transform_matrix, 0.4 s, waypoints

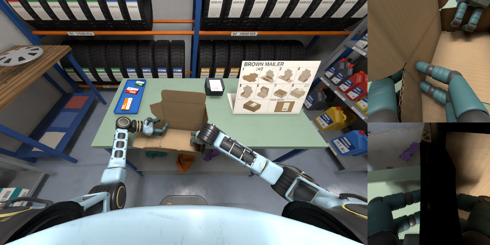R 433 -102 885, 39 -5 -92, 12 99 0, 3, tips 19 -7 106, 19 12 104, -19 12 106, -19 -7 106. L 493 95 908, 21 -88 -42, -97 -15 -17, 0, tips 19 -12 120, 19 -23 129, -19 -20 129, -19 -8 122. Base. Head 0 55. Camera 120 0 1490, 58 0 -82, 0 -100 0
right matrix: -0.914 0.117 0.389 0.433 0.108 0.993 -0.045 -0.102 -0.392 0.001 -0.920 0.885; gripper: 0.003; thumb: 0.019 -0.007 0.106; index: 0.019 0.012 0.104; middle: -0.019 0.012 0.106; ring: -0.019 -0.007 0.106
left matrix: -0.081 -0.974 0.212 0.493 -0.444 -0.155 -0.883 0.095 0.893 -0.166 -0.419 0.908; gripper: 0.000; thumb: 0.019 -0.012 0.120; index: 0.019 -0.023 0.129; middle: -0.019 -0.020 0.129; ring: -0.019 -0.008 0.122
base: 0.000 0.000 0.000
head: -0.002 0.959

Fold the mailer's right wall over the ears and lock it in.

right matrix: -0.909 0.120 0.400 0.434 0.110 0.993 -0.046 -0.101 -0.402 0.002 -0.915 0.875; gripper: 0.014; thumb: 0.019 -0.014 0.107; index: 0.019 0.019 0.105; middle: -0.019 0.018 0.106; ring: -0.019 -0.014 0.107
left matrix: -0.067 -0.978 0.200 0.492 -0.446 -0.150 -0.883 0.093 0.893 -0.148 -0.425 0.899; thumb: 0.019 -0.015 0.118; index: 0.019 0.003 0.118; middle: -0.019 0.009 0.115; ring: -0.019 -0.024 0.110
base: 0.000 0.000 -0.001
